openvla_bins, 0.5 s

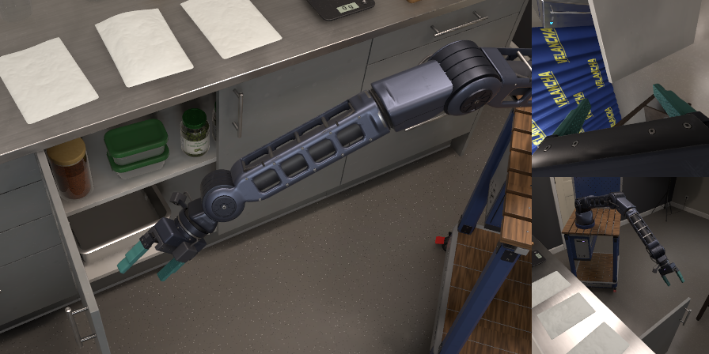R -240 185 1421, -70 67 24, 52 25 82, 110. Camera 2172, 5 -62 -78

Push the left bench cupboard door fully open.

done
